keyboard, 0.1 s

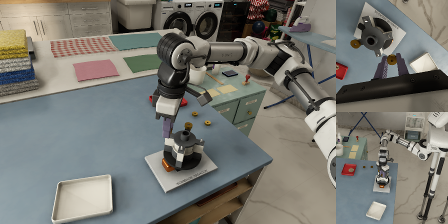R 29 396 451, 0 100 0, -24 0 -97, 23. Base. Camera 582, 4 60 80, 100 -7 0

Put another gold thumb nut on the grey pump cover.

> d11 s4 q8 x23
